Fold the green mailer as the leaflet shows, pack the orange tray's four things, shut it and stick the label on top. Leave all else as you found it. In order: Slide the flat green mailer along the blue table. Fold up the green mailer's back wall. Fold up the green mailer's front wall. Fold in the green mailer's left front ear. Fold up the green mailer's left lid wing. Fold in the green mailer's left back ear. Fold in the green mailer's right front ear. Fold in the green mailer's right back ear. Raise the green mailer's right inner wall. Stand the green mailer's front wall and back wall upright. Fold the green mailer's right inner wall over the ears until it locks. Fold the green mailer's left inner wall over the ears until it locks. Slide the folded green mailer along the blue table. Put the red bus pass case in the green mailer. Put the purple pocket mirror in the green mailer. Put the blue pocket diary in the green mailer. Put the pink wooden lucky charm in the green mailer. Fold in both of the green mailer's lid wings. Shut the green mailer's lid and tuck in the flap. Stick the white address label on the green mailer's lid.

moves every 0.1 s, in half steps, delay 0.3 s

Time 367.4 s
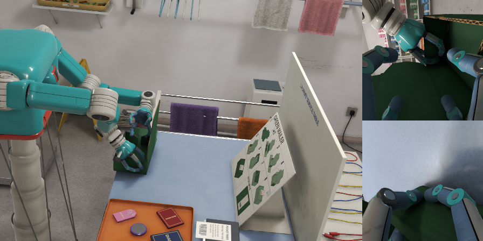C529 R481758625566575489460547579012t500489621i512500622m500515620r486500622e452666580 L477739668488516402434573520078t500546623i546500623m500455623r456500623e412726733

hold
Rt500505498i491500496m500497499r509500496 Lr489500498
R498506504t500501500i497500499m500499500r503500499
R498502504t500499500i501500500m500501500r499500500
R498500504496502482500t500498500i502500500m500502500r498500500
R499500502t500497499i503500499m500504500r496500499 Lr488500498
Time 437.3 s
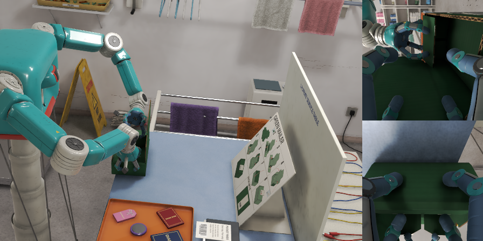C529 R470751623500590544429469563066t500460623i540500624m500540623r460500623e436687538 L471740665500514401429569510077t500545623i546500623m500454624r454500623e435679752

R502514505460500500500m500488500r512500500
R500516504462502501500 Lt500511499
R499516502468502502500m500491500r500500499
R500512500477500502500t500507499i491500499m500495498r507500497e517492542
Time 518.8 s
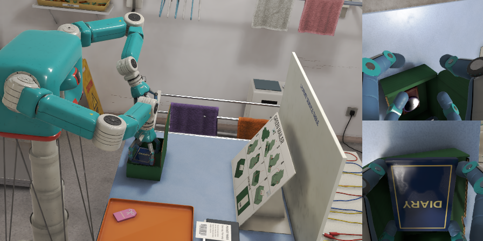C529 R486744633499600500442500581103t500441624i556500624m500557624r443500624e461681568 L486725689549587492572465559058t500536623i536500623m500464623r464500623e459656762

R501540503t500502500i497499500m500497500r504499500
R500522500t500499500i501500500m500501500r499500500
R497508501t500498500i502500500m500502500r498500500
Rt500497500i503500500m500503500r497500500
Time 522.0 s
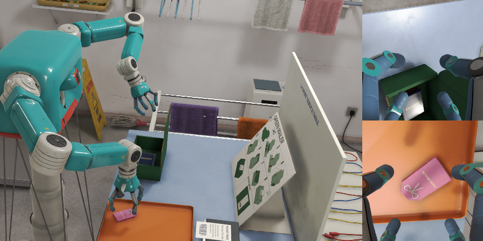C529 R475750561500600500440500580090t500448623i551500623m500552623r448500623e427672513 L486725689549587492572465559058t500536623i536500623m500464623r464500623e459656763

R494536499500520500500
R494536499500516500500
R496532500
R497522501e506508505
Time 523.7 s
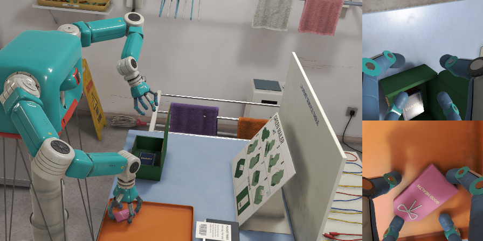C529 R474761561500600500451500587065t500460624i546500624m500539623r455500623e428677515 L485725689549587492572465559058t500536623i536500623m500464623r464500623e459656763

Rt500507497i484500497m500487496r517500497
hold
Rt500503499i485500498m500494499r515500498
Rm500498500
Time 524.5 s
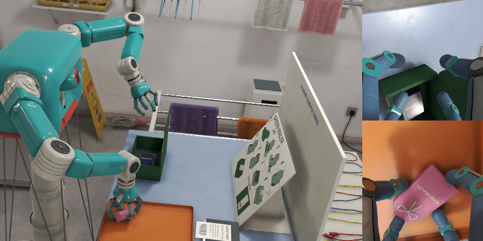C529 R474761561500600500451500587043t500469621i544500623m500526620r457500623e428677515 L485725689549587492572465559058t500536623i536500623m500464623r464500623e459656763

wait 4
R497488501
R499474502
R502452510500498500500
R504434522500494500500
R508430551500490500500
R511440580500488500500
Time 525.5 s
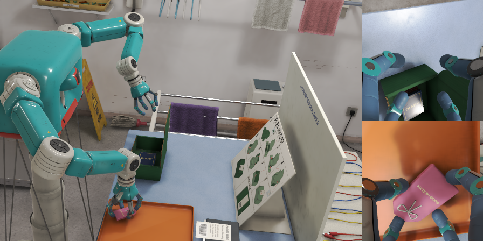C529 R474756562500600500450500587043t500469621i544500623m500526620r457500623e427675514 L485725689549587492572465559058t500536623i536500623m500464623r464500623e459656763

R513458607500486500500
R514474624500484500500
R517482630500484500500
R519486631500484500500e575514592
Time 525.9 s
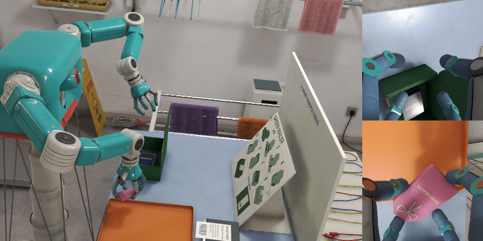C529 R477744578500600500443500582043t500469621i544500623m500526620r457500623e436673520 L485725689549587492572465559058t500536623i536500623m500464623r464500623e459656763

R521490632500484500500e571510603
R523492631501484498500
R525496632503484499500
R526504625502486501500
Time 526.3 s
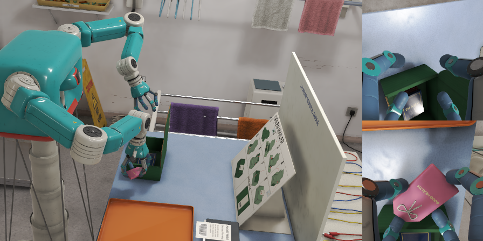C529 R481742605499600499433500575043t500469621i544500623m500526620r457500623e452676540 L486725689549587492572465559058t500536623i536500623m500464623r464500623e459656762

R524520613500486500500
R520534593501488498500
R514544561501492498500
R507548530
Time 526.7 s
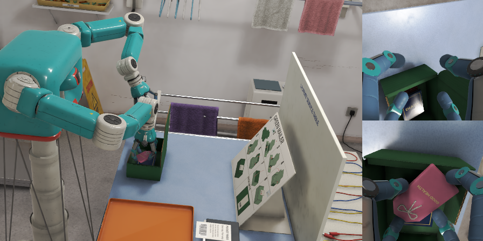C529 R486744632499600500426499567043t500469621i544500623m500526620r457500623e461680565 L486725689549587492572465559058t500536623i536500623m500464623r464500623e459656762

R502538510501498498500t500495501i491500499m500505501r509500499
R499522502t500486502i501500500m500517503r499500500
R498508499t500481502i507500500m500525503r492500500
R497502501t500484501i508500500m500522502r491500500
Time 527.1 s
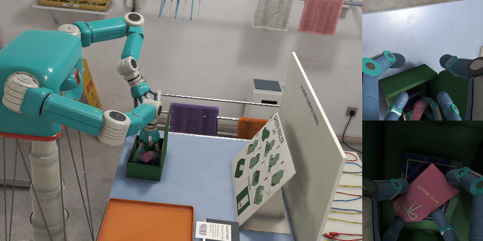C529 R489753641499600500423500564044t500468621i544500623m500526620r457500623e461685575 L486725689549587492572465559058t500536623i536500623m500464623r464500623e459656762

Ri508500500r492500500
R498498499i504500500m500508499r496500500
Ri501500500m500506499r499500500
hold
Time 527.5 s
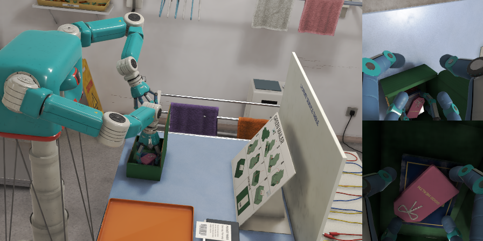C529 R489755641500600500423500564085t500450623i551500623m500548624r449500623e461686576 L486725689549587492572465559058t500536623i536500623m500464623r464500623e459656763

Rm500501500
Rm500499500
hold
hold
R497490501
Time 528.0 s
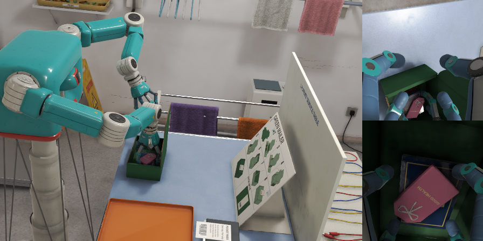C529 R489755641500600500423500564090t500449623i552500623m500553623r448500623e461686575 L486725689549587492572465559058t500536623i536500623m500464623r464500623e459656763

R497478501
R494456499 L499494497500502500500
R488434492t500504500i496500500m500495500r504500500 L503490495501506503500
R484418474503496499500t500511500i488500500m500487500r512500500e507452456 L512476486500516509500
R481412452505490498500t500511500i488500500m500487500r512500500 L519462476501526516500
R480414425508480497500t500508500i488500500m500488500r512500500 L533446470500538522500
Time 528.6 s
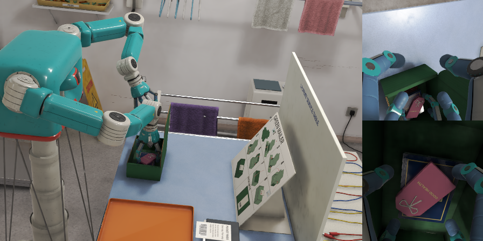C529 R488749641500600500423500563090t500449623i552500623m500552623r448500623e462682573 L486725689549587491573465558058t500536623i536500623m500464623r464500623e459655762

R483422406511474496500t500504500i495500500m500495500r505500500 L548440468500544527500
R489426398512470495500t500504500i495500500m500495500r505500500 L561444473499548529500
R497426400514466494500t500502500i499500500m500500501r501500500 L568456476499550529500
R518428415513466496500t500509498i485500497m500486497r515500497 L570474482501546525500
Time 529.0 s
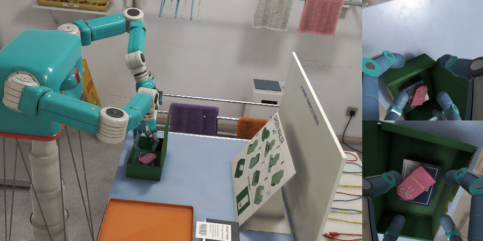C529 R484731628502600505417499555066t500460623i540500623m500539623r460500623e459672554 L491716683534592482588475540058t500536623i536500623m500464623r464500623e458647761

R543430432513466496500t500502500i498500500m500499500r502500500 L567486487500540522500
R573442458513466496500t500511498i484500496m500484496r516500496 L549494491499528515500
R587460479512470495500t500498501i505500501m500505501r495500501 L529496497500516509500
R574478495509478496500 L512496499500508504500
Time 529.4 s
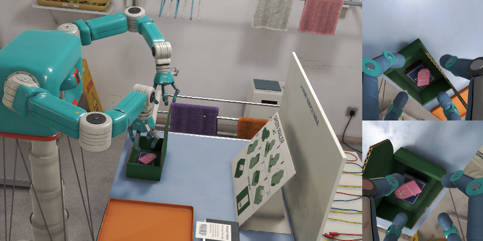C529 R487716609504599516406498533054t500465622i533500622m500533622r467500622e451665535 L506709678508597475600494508058t500536623i536500623m500464623r464500623e464649751

R552490499506484496500m500508502
R525494499
L497496501
hold
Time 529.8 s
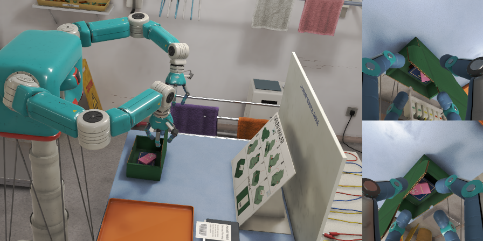C529 R503709605502597525401499514054t500466623i533500623m500533623r467500623e453665539 L511709677498597474600501497058t500536623i536500623m500464623r464500623e466651747

R497498501
hold
hold
L496496500
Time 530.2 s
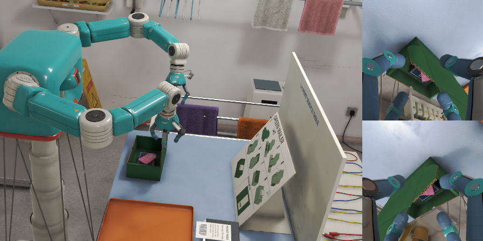C529 R505708605503597526401500512057t500464623i536500623m500535623r464500623e453664539 L511709677499597474600501497058t500536623i536500623m500464623r464500623e466651747

L493496501
hold
L497496501
hold
hold
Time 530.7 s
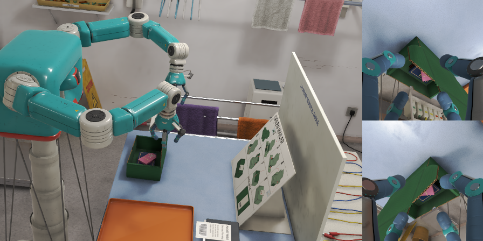C529 R505708605503597525401500512057t500464623i536500623m500535623r464500623e453665539 L511708677499597474600501497058t500536623i536500623m500464623r464500623e466650748

R498502508501498498500 L497502492
R498510517 L496510482
R501522530499496497500 L496520469499500497500
R503530538499496497500 L495528462
R502536537 L495534462500498500500
R500538531500502500500t500504500i496500500m500496500r504500500e511518523 L498538465500494500500t500496500i496500500m500504500r504500500
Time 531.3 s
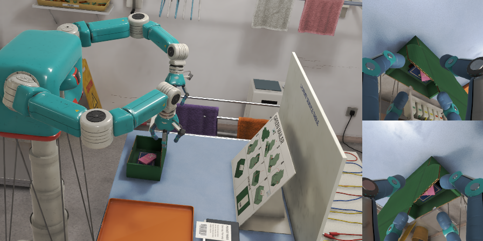C529 R505710607503597526401500511057t500464623i536500623m500535623r464500623e455666542 L510710675499597474600500497058t500536623i536500623m500464623r464500623e467652745

R500532522501512503500t500505500i495500500m500495500r505500500e507514517 L497534474501486503500t500495500i495500500m500505500
R501522512502524505500t500505500m500495500e503510508 L497526485499476506500i495500500r504500500
R498512504502538510500t500504499i495500499m500494499r505500499e501506503 L499512497498464508500t500499500i498500500m500501500r501500500
R496504498503550513500t500514495i479500493m500479492r521500493 L499504502498454513500t500491497i486500496m500514496r514500496
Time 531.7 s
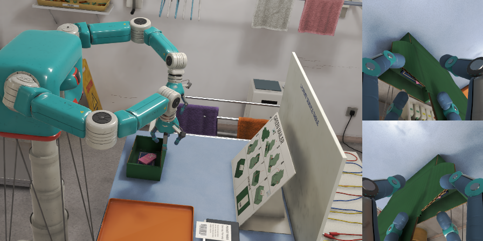C529 R506719615503597526401501511054t500466623i534500623m500534623r466500623e457670546 L510718667500597474600500500055t500534623i535500623m500466623r466500623e469656739

R496500496504556513500t500505499i493500498m500493498r507500498 L496500504497450514500t500481493i472500488m500527489r528500489
R492500494506558514500t500498501i502500501m500504501r497500501 L492500507497448514500t500475488i465500481m500535481r535500482
R490500493507558517500i511500504m500509503 L489502508496448516500t500506503i508500503m500492503r492500503
R487504491511556519500i511500504m500508503 L490502511493448519500t500515506i522500509m500484505e494492517
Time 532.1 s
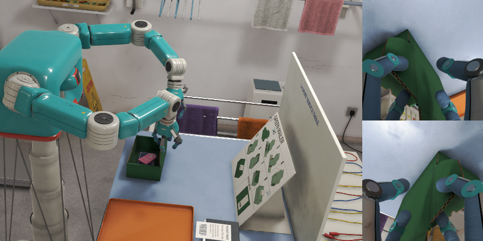C529 R506721615504596526409492540034t500476621i523500621m500523621r477500620e456671546 L510721666499596473596509528040t500527622i527500622m500474622r473500621e469657739

R486506493513554522500i510500503m500504501r497500501 L490504511491448522500i532500512m500480506e493498519
R487506495515550523500i508500502e488510480 L487506507487452525500i527500506m500485503e496510521
R487506498519542521500i507500501m500498500 L486508502486460524500i520500503m500490502e492518525
R487504503520532517500 L485506499483470520500m500495501
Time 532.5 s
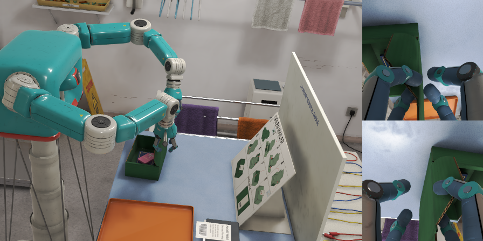C529 R504722614502595531435478573049t500471623i528500623m500533624r471500623e454674542 L508722668498595469576522561038t500525622i521500621m500474622r478500621e468656743

R485506508521520513500i504500500m500497499 L482506495481480515500i509500500m500499500
R486502511520510505500m500497499 L484502492480490508500i505500500m500502499
R487500513519504494500i502500500 L485500490480496499500i501500500m500504499
R487498516518502482500i501500500m500498500 L486500488479498487500i498500500m500505499
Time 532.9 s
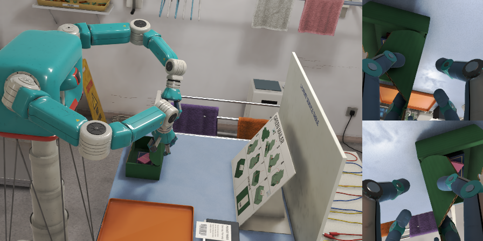C529 R502724614498590543461459583048t500471623i532500624m500532624r470500623e451677538 L506724668491590458552540575054t500530623i539500625m500462625r471500623e467660748

R487494516516502472500i499500500 L487496487480498477500i495500499m500505499
R490492515513502466500 L488492487482498469500i493500499m500505499
R494492512508502471500i497500499m500501500 L491494491487498473500i491500499
R495494509505502480500i496500499m500501500 L493494492491498482500i490500499
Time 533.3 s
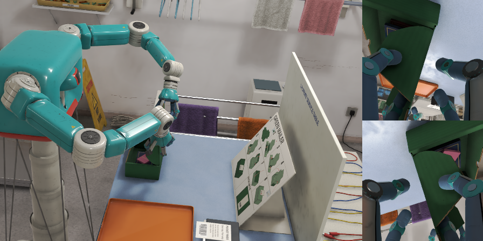C529 R499724616506583555461451578045t500471623i535500624m500529623r470500623e446681533 L503724666496583445552549570050t500530623i541500625m500466624r470500623e464663754

R497496505503502490500i496500499 L497496496496498491500i490500499
R499498502502500496500i496500500 Li491500499
Ri497500500 L498498499498500499500i492500499
Ri497500500 L498496499i493500498
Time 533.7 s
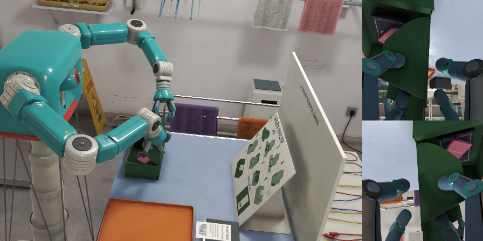C529 R499723619521578559454454576046t500471623i532500623m500530623r470500623e443683529 L502723664511578438559546567047t500530623i535500624m500469623r470500623e462662758

hold
Li495500499
hold
R496496503 Li497500500
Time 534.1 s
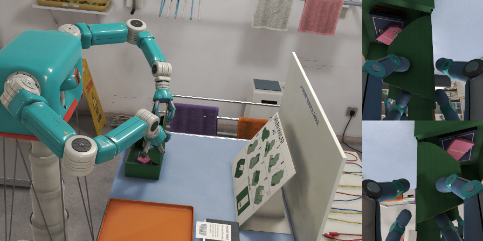C529 R499723619521577560453454576046t500471623i530500623m500530623r470500623e443683529 L502723664511577437559546566046t500530623i529500623m500470623r470500623e462662758

R494496504499500497500 L495498497501500498500
R489498504501500494500 L488498496500498496500i499500499
R484498505500500491500i499500500 L482498495498498490500
R478500507498500486500 L478500495499500484500i501500500
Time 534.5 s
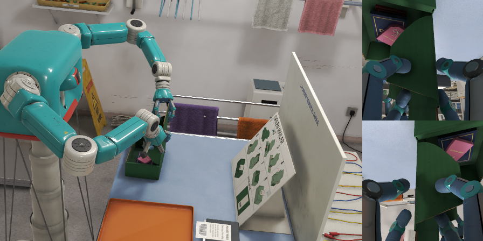C529 R499723619521577560453454576046t500471623i529500623m500530623r470500623e443683529 L502723664511577437559546566046t500530623i527500623m500470623r470500623e462662758

R471506508497500479500 L471506496500500478500
R468512506497500471500 L465512498498500472500i502500501
R464514504498500465500i501500501 L462516499497500467500
R464516504497500462500 L462520499496500464500e472592533
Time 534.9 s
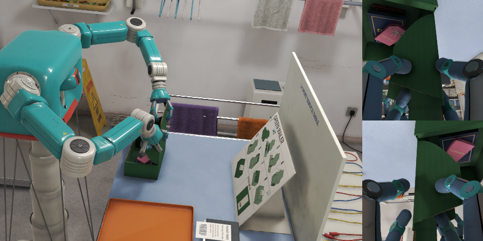C529 R495723620528576559449459576046t500471623i529500623m500530623r470500623e440684527 L499723663519576437563540567047t500530623i527500622m500470623r470500623e460660760

R464520504496498460500 L461522498496502460500i501500500e460624536
R466522505497498458500i501500501 L464524500497500458500t500499500i501500500e450630528
R469520504498500461500 L467522499495500462500r502500500e445620519
R472520502498500465500i501500500 L471522496496500464500t500498500e434626511
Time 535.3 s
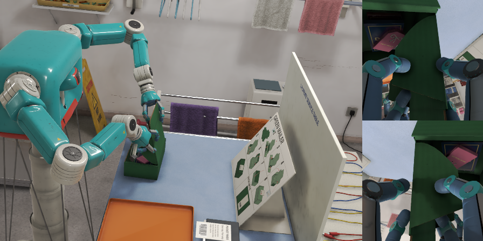C529 R489727620546567558440476577046t500471623i529500623m500530623r470500623e433692523 L492726663537567436571525566047t500531623i529500623m500470623r469500623e455675767

R477520502497500470500i501500500 L473522495497502470500t500495499i493500499m500506499r507500499e407650498
R481516502498500472500 L478520495497502474500t500491497i486500496m500513496r514500496e378666479
R483516503499500475500 L480522499499500475500t500488496i481500493m500518494r519500493e358664457
R486516502498500477500 L482522500498500477500t500493498i490500497m500508498r512500496e352644438
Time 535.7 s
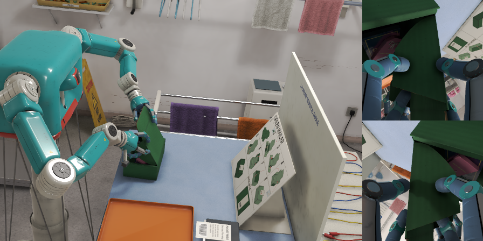C529 R483731621563553557436494576046t500471623i529500624m500530623r470500623e422704523 L486730663553553434575506565047t500530623i530500623m500470623r469500623e441702769

R484520501497500474500 L481524502497500474500t500497500i499500501m500500501r507500498e347618427
R484522501497500471500 L483526503498500472500t500501501i505500503m500494503r504500499e357584428
R486514497497500479500 L487522509500500478500t500501501i507500503m500493503r502500500e397546452
R491504491501500489500i499500499 L493512514499500488500t500502501m500494502r501500500e446516484
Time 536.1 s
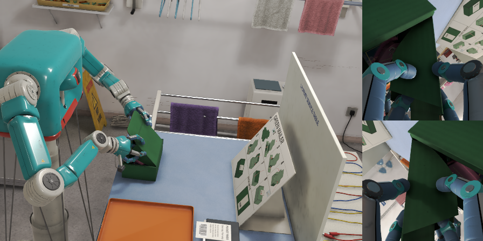C529 R480734621572542556436507577046t500471623i531500624m500530623r470500623e413714524 L483733663562541432576494565026t500524621i518500620m500484619r474500622e411731758

R499498488501500498500 L498506521i502500500m500495501r501500500e476502503
R501494489501500503500 L501500525501500503500t500503501i504500501m500495501r499500500e487496512
R501492494 L501496521t500504501i506500501m500494501r499500500e493496510
R499496497i498500500 L501496516501500503500i507500501e494498504
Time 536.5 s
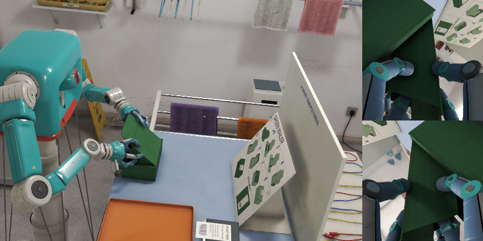C529 R478737620576532556438515577046t500470623i531500623m500530623r470500623e406718524 L481736665567531433574484566035t500525622i524500623m500477622r472500623e397737753

Ri499500500 Le494500499
Li501500500
Lr501500499
hold
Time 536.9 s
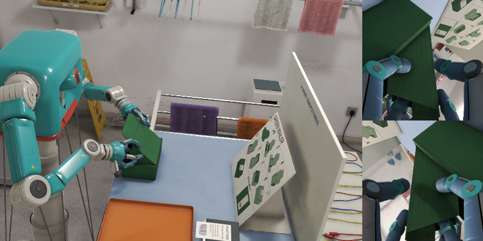C529 R478736619576533556437514577046t500470623i530500623m500530623r470500623e406716524 L481736670566533433574485565044t500529623i530500623m500471623r469500624e396737754

hold
R499492497501500507500 L498492499499500506500
R497484496502498514500 L498484499499500515500r502500500
R498472495504496522500 L498472499499502524500
R496460491507494530500t500497500i503500500m500503500r499500500 L495462502500506531500e556486513
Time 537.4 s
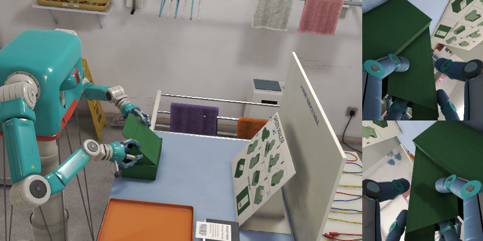C529 R478736619575535556437513577046t500470623i529500623m500530623r470500623e407716523 L481736669566534433574487566045t500529623i530500623m500470623r469500623e396737754

R491456482508492529500t500489500i512500500m500511500r489500500 L492458512497508528500e553476529
R488460471508490520500t500484500i516500500m500515500r485500500 L491460527496508521500t500502500i501500500m500498500r499500500
R489460456506490514500m500513500r486500500 L493470544491508518500t500511500i510500500m500490500r490500500
R494462445501492512500 L500480554487508516500t500519500i518500500m500482500r481500500
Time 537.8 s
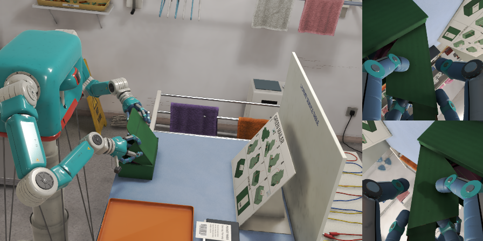C529 R476730617565546561433497574052t500467623i532500623m500533623r468500623e414702517 L480730670555545430578502563045t500529623i530500623m500470623r471500623e405734756

R503446450492494516500r496500500 L510488552483506525500t500525500i525500500m500475500r474500500
R511428465482498522500 L514492543478502538500t500527500i528500500m500472500r471500500
R526422489472502528500e558394514 L518492531473498549500i521500499m500479499
R536432514465502534500e586432539 L518494522469496556500t500511499i513500499m500487499
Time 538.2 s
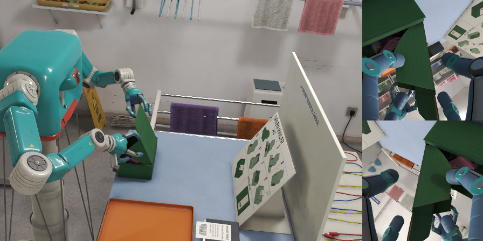C529 R475721607556553564429490570077t500454623i545500623m500545623r455500623e414680508 L480725680544547423580519557077t500546624i544500624m500456624r456500624e407726767

R547452544461500536500e622456573 L515496519467496560500
R555476568461500536500 L516496517467496560500
R551490589461500536500 L513500513469496561500
R540494599461502536500 L509504505470496559500
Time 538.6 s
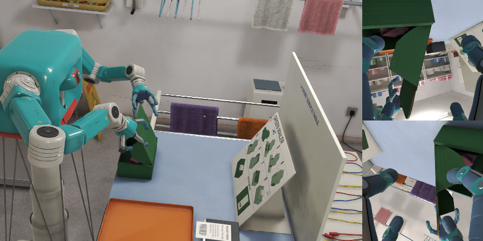C529 R482709608541578548432492573078t500454623i545500623m500545623r454500623e432663516 L483724685527543414563560550116t500565623i565500623m500435623r435500624e411723769

R525494605460502534500 L503508495470496559500
R513496607461502532500 L499512488467496560500
R506498595465502529500 L497516483467496560500
R504498576472502524500 L497516480470496559500e498524465
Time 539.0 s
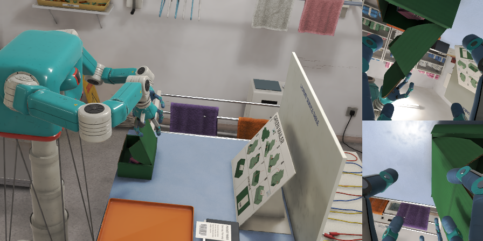C529 R491708627518596522434495575078t500454623i545500623m500545623r454500623e457657547 L485725686513531406527590533117t500565623i566500623m500434623r435500623e414725766

R503496547484500514500 L497516480470496559500
R500498522493500505500 L497516480470496559500
R499498506 L495518479470496559500
L495516479470496559500
